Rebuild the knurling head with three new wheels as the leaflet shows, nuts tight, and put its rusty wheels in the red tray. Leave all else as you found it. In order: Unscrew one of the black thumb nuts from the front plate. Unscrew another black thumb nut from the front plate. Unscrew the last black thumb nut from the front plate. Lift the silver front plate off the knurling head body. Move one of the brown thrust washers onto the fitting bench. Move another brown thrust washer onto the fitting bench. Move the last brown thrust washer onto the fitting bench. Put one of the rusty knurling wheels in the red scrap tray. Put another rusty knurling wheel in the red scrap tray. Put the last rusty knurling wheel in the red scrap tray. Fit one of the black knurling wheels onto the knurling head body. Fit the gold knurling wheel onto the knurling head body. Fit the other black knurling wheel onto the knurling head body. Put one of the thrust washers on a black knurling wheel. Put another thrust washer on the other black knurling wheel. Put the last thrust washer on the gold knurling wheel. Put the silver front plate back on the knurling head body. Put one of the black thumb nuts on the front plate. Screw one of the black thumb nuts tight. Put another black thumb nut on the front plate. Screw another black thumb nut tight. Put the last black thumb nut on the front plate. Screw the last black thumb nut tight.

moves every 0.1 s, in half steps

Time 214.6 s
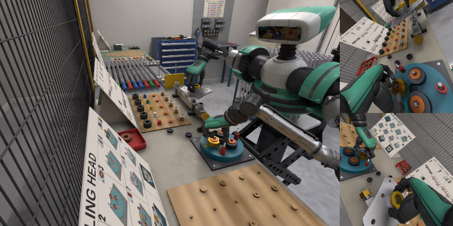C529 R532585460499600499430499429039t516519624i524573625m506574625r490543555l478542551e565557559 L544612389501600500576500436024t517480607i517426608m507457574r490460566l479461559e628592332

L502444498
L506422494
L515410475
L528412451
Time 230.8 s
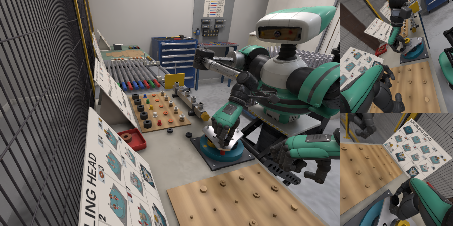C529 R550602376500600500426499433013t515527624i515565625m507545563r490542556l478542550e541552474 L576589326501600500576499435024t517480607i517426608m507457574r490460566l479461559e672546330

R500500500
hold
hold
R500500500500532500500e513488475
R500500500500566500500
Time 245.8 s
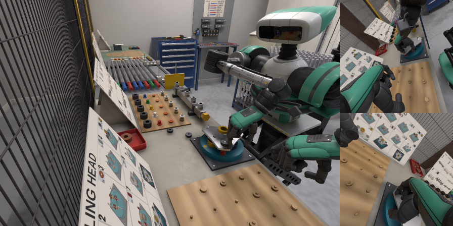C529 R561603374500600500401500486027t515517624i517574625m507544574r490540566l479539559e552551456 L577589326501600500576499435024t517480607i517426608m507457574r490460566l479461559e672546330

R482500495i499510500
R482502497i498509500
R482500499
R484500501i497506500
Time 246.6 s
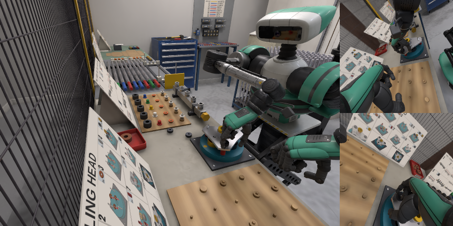C529 R556603373500600500401500486031t515517624i514582626m507544574r490540566l479539559e551551457 L576589326501600500576499435024t517480607i517426608m507457574r490460566l479461559e672546330

R490500510i499498500
R493500512i499497500
R497500514i499496500
R501500516i499495500
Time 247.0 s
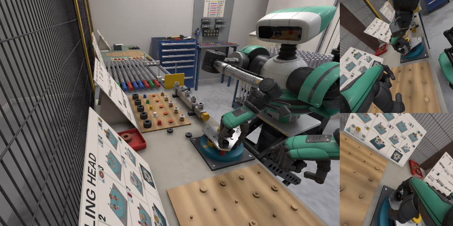C529 R554603375500600500401500486031t515517624i514582626m507544574r490540566l479539559e550551459 L576589326501600500576499435024t517480607i517426608m507457574r490460566l479461559e672546330

R503500516i500494500
Ri500492499
Ri500490499
Ri500489499
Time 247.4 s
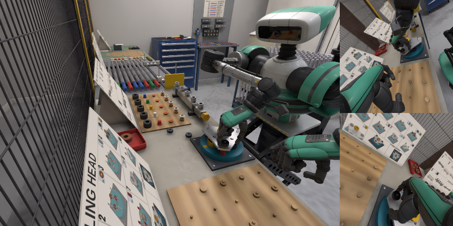C529 R554603376500600500401500487031t515517624i514582626m507544574r490540566l479539559e549551460 L576589326501600500576499435024t517480607i517426608m507457574r490460566l479461559e672546330

Ri501488499
Ri501487499
R506498502i501486499
hold
R506498504i501485498
R499498516i502484498
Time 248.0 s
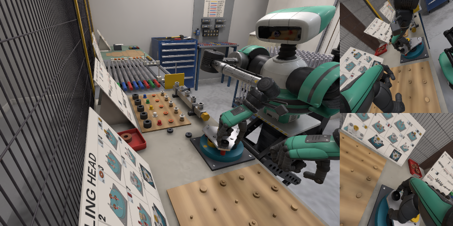C529 R553603377500600500401500487030t515517624i514580625m507544574r490540566l479539559e549551460 L576589326501600500576499435024t517480607i517426608m507457574r490460566l479461559e672546330

R491498530i502484498e485492525
R493498528i502485498
hold
hold
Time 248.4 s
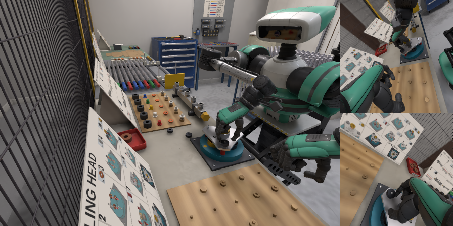C529 R552603381500600500401500487023t515517624i516566624m507544574r490540566l479539559e546550464 L576589326501600500576499435024t517480607i517426608m507457574r490460566l479461559e672546330

Ri500499500
Ri500502500
R502500500i499504501
R508500500i499505501
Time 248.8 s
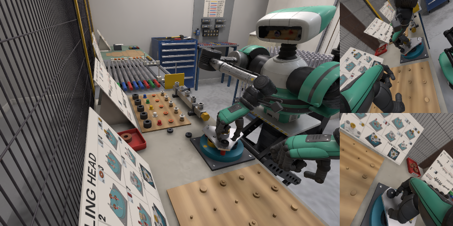C529 R552603381500600500401500487024t515517624i515569624m507544574r490540566l479539559e546550464 L576589326501600500576499435024t517480607i517426608m507457574r490460566l479461559e672546330

R512500499i499506501
R512500499i500505501
R512500499i500504500
R514500499i501502500
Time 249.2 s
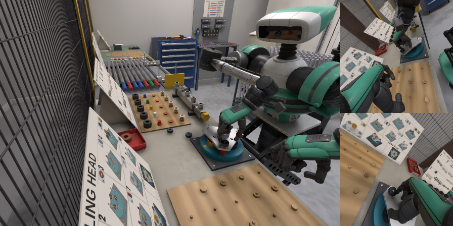C529 R555603381500600500401500487028t515517624i514577625m507544574r490540566l479539559e547550463 L576589326501600500576499435024t517480607i517426608m507457574r490460566l479461559e672546330

R514500499i501501500
R514500499
R514500501i501496500
R516500501i502494500
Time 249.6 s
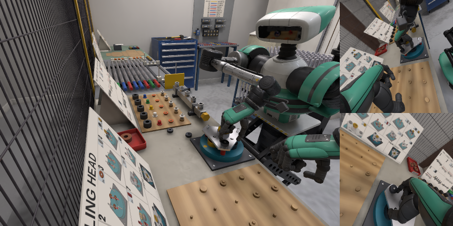C529 R557603381500600500401500487031t515517624i514581625m507544574r490540566l479539559e547550462 L576589326501600500576499435024t517480607i517426608m507457574r490460566l479461559e672546330

R516498499i502493500
R516498495i502492500
R518500493i502491500
R516500491i502492500
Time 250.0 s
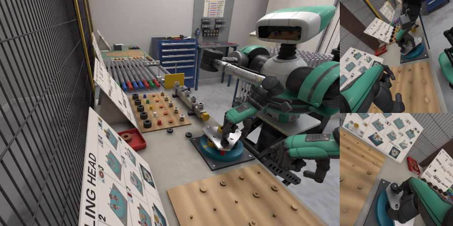C529 R560603381500600500401500488028t515517624i514576625m507544574r490540566l479539559e548550461 L576589326501600500576499435024t517480607i517426608m507457574r490460566l479461559e672546330

R514500489i503493500
R507500486i502497500
R505500486i501500500
R503500486i501503500
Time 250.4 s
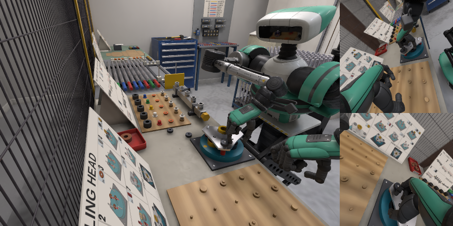C529 R562603379500600500401500487025t515517624i516570625m507544574r490540566l479539559e549551459 L576589326501600500576499435024t517480607i517426608m507457574r490460566l479461559e672546330

R501500488i501504500
R499500488i500506500
R497500486i500507500
R495500486i499507501
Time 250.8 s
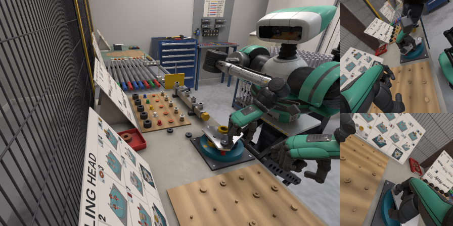C529 R562603376500600500401500487025t515517624i516572625m507544574r490540566l479539559e551551457 L576589326501600500576499435024t517480607i517426608m507457574r490460566l479461559e672546330

R495500486i499508501
R491500488i499508501
R490500490i499508500
R486500493i499508500
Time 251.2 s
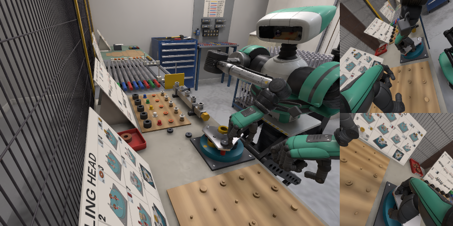C529 R561603374500600500401500487026t515517624i516574625m507544574r490540566l479539559e552551456 L577589326501600500576499435024t517480607i517426608m507457574r490460566l479461559e672546330

R484500495
R484500495i499509501
R482500497
R482502499i499509500
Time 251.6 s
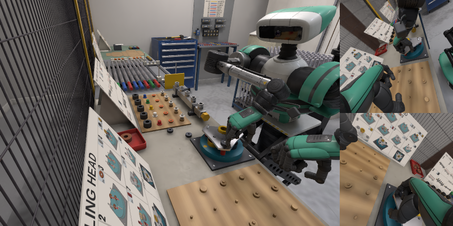C529 R559603373500600500401500486028t515517624i516577626m507544574r490540566l479539559e552551455 L576589326501600500576499435024t517480607i517426608m507457574r490460566l479461559e672546330

R482500501
R482500503i498506500
R482500503
R484500505i498503500
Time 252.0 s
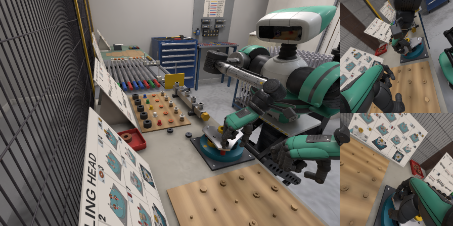C529 R556603373500600500401500486031t515517624i515582626m507544574r490540566l479539559e551552456 L576589326501600500576499435024t517480607i517426608m507457574r490460566l479461559e672546330

R486500509i499500500
R488500511i499499500e494492508
R493498512i500497500
R497498512i500496499
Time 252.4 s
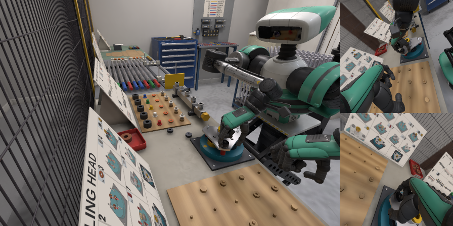C529 R554603374500600500401500487031t515517624i514582626m507544574r490540566l479539559e550551458 L576589326501600500576499435024t517480607i517426608m507457574r490460566l479461559e672546330

R501498514i500495499
R501500514i500494499
R501498516i500493500
R503498516i500491500
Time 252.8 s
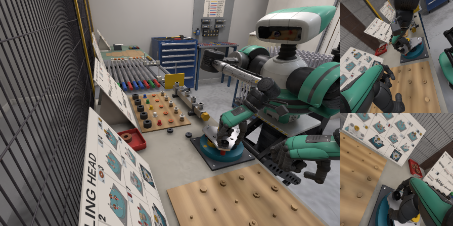C529 R554603377500600500401500487031t515517624i515582625m507544574r490540566l479539559e549551460 L576589326501600500576499435024t517480607i517426608m507457574r490460566l479461559e672546330

R505498516i500490500
R507498516i500489499
R507498514i500488499
R511500512
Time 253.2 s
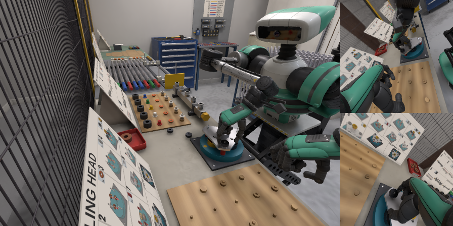C529 R554603380500600500401500487029t515517624i514578625m507544574r490540566l479539559e548550462 L576589326501600500576499435024t517480607i517426608m507457574r490460566l479461559e672546330

R512500509i501489499
R514500507i502490499
R514498505
R516498501
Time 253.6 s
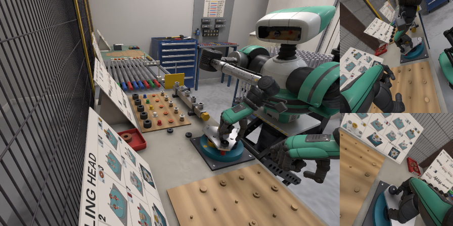C529 R556603381500600500401500487027t515517624i514574625m507544574r490540566l479539559e547550463 L576589326501600500576499435024t517480607i517426608m507457574r490460566l479461559e672546330

R516498499i502493499
R518500497
R516500497i502497500
R516500495i502499500
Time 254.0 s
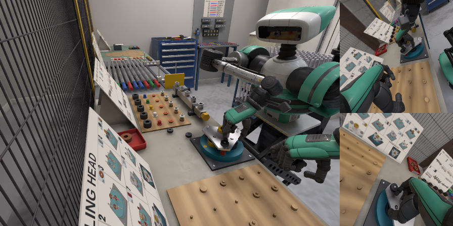C529 R559603381500600500401500487025t515517624i515570625m507544574r490540566l479539559e548551462 L576589326501600500576499435024t517480607i517426608m507457574r490460566l479461559e672546330

R516500493i502501500
R514500491i501502501
R509500488i501503501
R505500486i500504501
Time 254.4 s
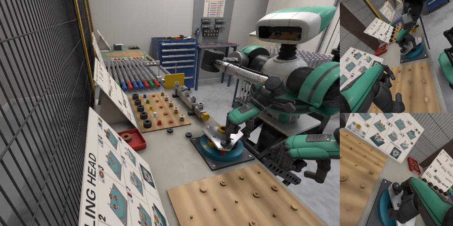C529 R561603380500600500401500487025t515517624i516571625m507544574r490540566l479539559e549551460 L576589326501600500576499435024t517480607i517426608m507457574r490460566l479461559e672546330

R505500486i500504500
R503500486i500506500
R501500486i500506501
R497500484i500507501
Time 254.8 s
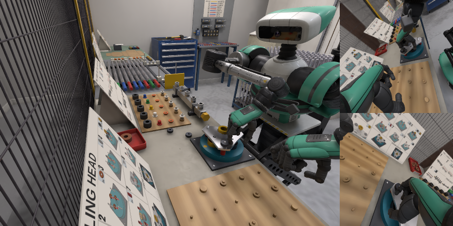C529 R562603378500600500401500487026t515517624i516572625m507544574r490540566l479539559e550551458 L576589326501600500576499435024t517480607i517426608m507457574r490460566l479461559e672546330

R495500484i500508501
R495500486
R493500486i500508500
R491500488i500509500
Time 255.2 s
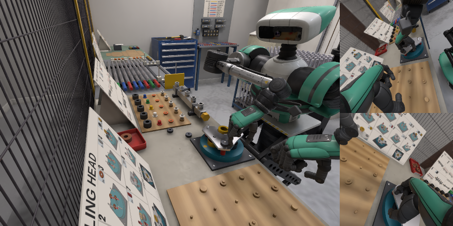C529 R562603375500600500401500487027t515517624i516574625m507544574r490540566l479539559e551551456 L576589326501600500576499435024t517480607i517426608m507457574r490460566l479461559e672546330

R488502491i499509500
R486502493
R484502495i499509500
R482500497
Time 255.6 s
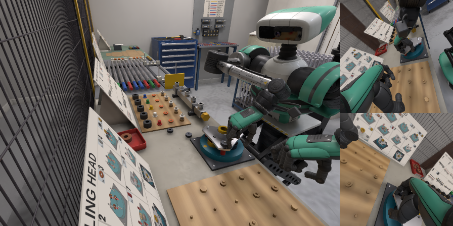C529 R560603373500600500401500486027t515517624i516575625m507544574r490540566l479539559e552551456 L577589326501600500576499435024t517480607i517426608m507457574r490460566l479461559e672546330

R482500499i498509500
R482500501e500490502
R484500501e500492502
R484500501
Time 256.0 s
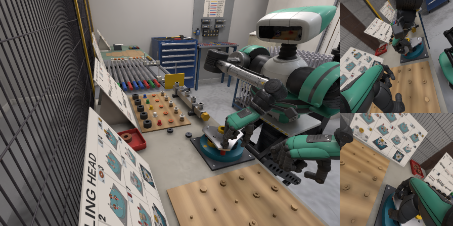C529 R558603372500600500401500486029t515517624i516579625m507544574r490540566l479539559e552550456 L576589326501600500576499435024t517480607i517426608m507457574r490460566l479461559e672546330

R484500505i498504500
R484500507i498502500
R486500511i498500500
R490500510i499497500
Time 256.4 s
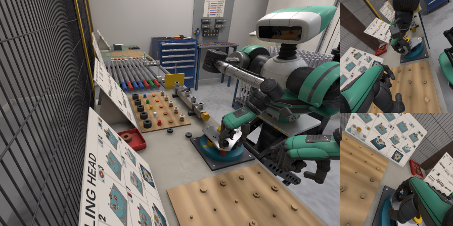C529 R554603374500600500401500487031t515517624i514582625m507544574r490540566l479539559e551551457 L576589326501600500576499435024t517480607i517426608m507457574r490460566l479461559e672546330

R497498512i500496500
R501498512i500496500
R501498514i500495500
R501500516i500493500
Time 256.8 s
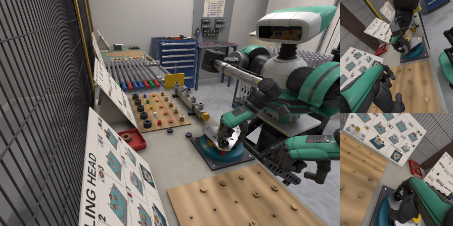C529 R554603376500600500401500486031t515517624i515582626m507544574r490540566l479539559e549550459 L576589326501600500576499435024t517480607i517426608m507457574r490460566l479461559e672546330

R503500518i500492500
R505500518i500491499
R505498516i500489499
R507498516i500488499
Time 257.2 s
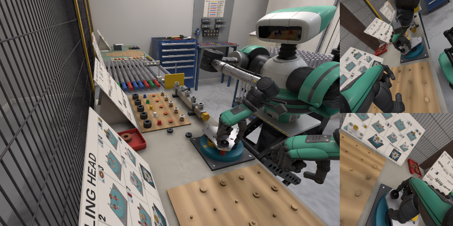C529 R554603378500600500401500487031t515517624i514581626m507544574r490540566l479539559e548550461 L576589326501600500576499435024t517480607i517426608m507457574r490460566l479461559e672546330

R509498514i500487499
R512500509i501489499
R514500507i501490499
R516500505i502489499
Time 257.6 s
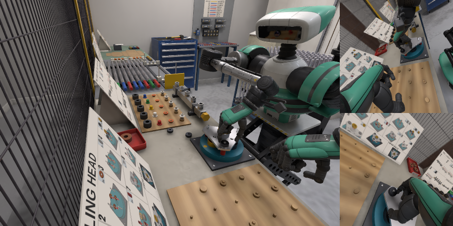C529 R555603381499600500401499487029t515517624i513578625m507544574r490540566l479539559e547550463 L576589326501600500576499435024t517480607i517426608m507457574r490460566l479461559e672546330

R518500505
R518498501
R516498499
R516500495i502497499
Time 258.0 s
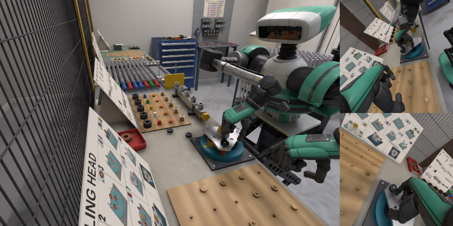C529 R558603382500600500401500487025t515517624i515571625m507544574r490540566l479539559e547550462 L576589326501600500576499435024t517480607i517426608m507457574r490460566l479461559e672546330

R516500495500498500500i502498500
R516500493i501501500
R512500493i500503501
R510500492i500504501
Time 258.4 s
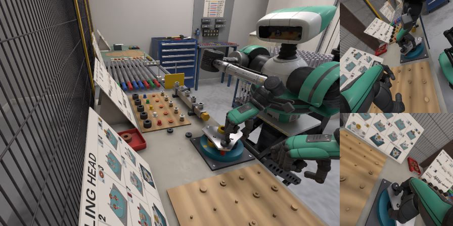C529 R560603381499600500401499487025t515517624i515571625m507544574r490540566l479539559e548551461 L576589326501600500576499435024t517480607i517426608m507457574r490460566l479461559e672546330

R506500490i500505501
R505500486i501505500
R505500484i501505500
R505500482i501506500
